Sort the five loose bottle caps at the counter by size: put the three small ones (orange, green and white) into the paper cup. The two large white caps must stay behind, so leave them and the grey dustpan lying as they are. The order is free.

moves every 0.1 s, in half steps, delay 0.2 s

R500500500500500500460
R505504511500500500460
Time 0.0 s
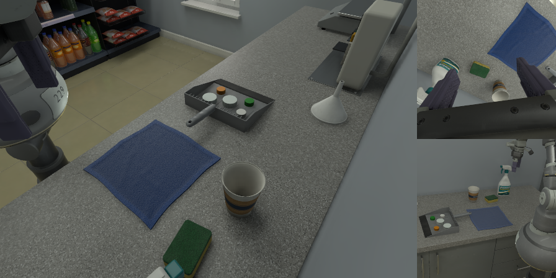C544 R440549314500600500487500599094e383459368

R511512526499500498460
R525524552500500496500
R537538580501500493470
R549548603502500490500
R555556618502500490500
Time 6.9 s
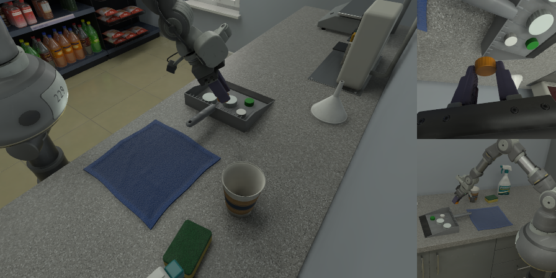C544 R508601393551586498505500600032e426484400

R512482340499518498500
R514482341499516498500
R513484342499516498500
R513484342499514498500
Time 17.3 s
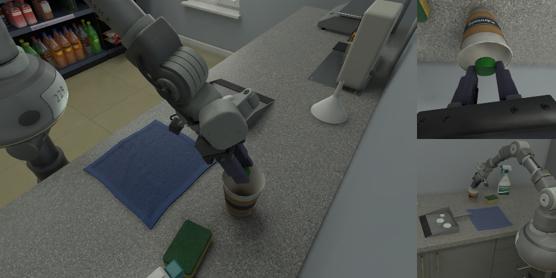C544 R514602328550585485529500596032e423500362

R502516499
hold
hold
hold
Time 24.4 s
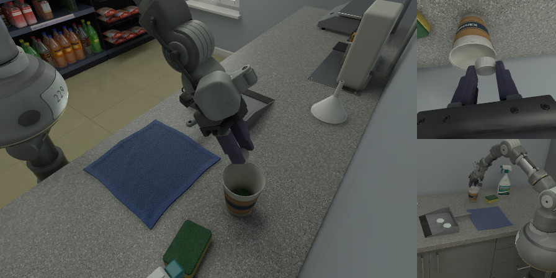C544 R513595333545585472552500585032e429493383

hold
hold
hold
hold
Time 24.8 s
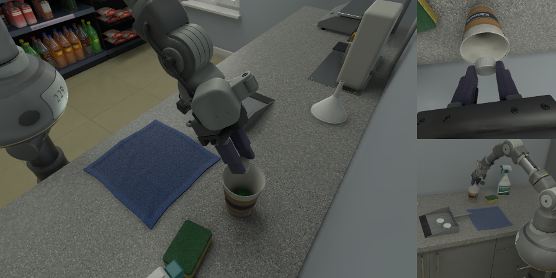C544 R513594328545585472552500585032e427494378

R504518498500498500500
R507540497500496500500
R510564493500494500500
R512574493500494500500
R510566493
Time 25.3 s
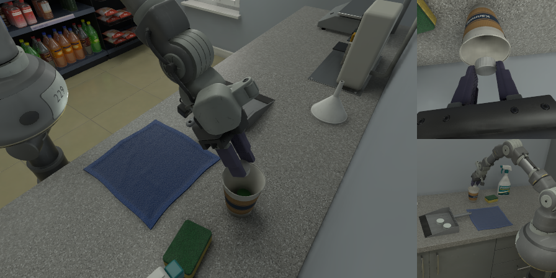C544 R513598328545585473551500586032e428495377

R507550497500498500510
R506530498500500500506
hold
hold
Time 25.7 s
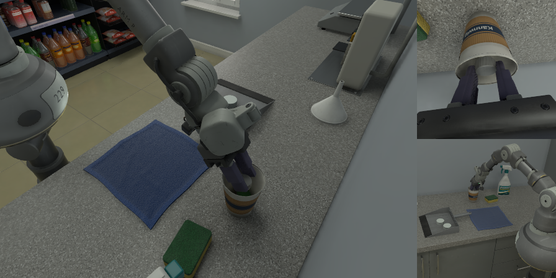C544 R515608327545585474549500587032e430504374

hold
hold
hold
hold
hold
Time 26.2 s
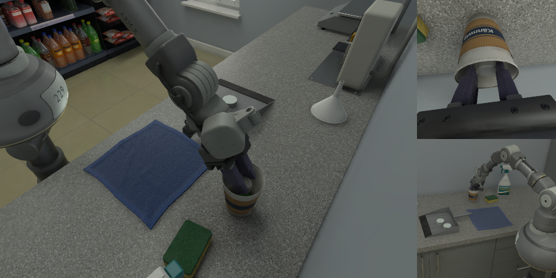C544 R515609327545585474550500587032e431505373

hold
hold
R496486502
R493466505
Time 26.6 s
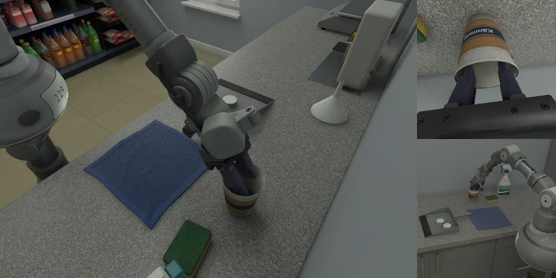C544 R515609327545585474550500587038e431505373

R488434507
R482408510503500503540
R475386513506500508540
R471376514507500512540
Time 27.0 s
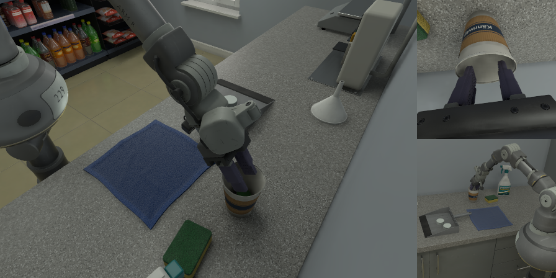C544 R515605327545585474550500587038e430502374

R470372517508500514540
R469378518508500514540
R474398516507500512521
R479422511504500509500
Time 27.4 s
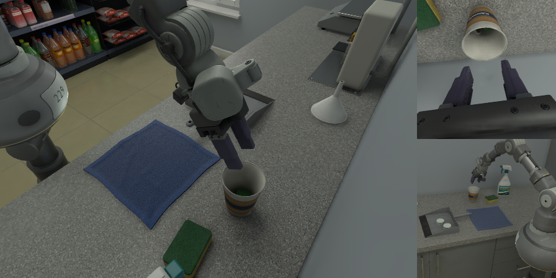C544 R510585330541588477550500587069e423486378

R487454506
R494476502
hold
hold
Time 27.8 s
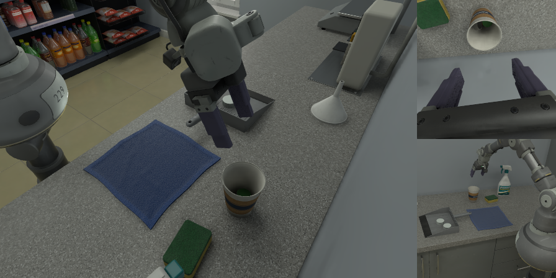C544 R507573332537591479550500587079e419481379

hold
hold
hold
hold
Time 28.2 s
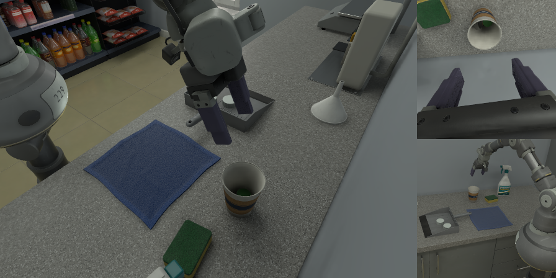C544 R507572332536591479550500587079e419481379

hold
hold
hold
hold
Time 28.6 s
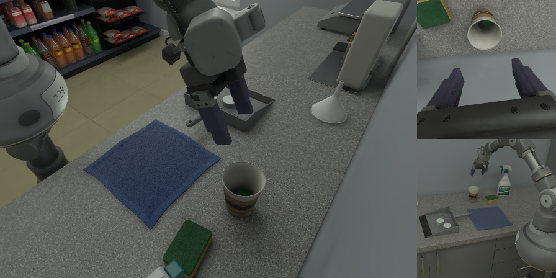C544 R507572332536591479550500587079e419481379

hold
hold
hold
hold
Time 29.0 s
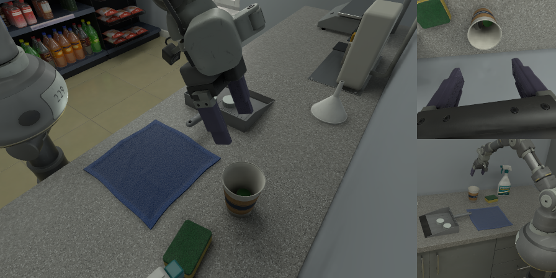C544 R507572332536591479550500587079e419481379

done
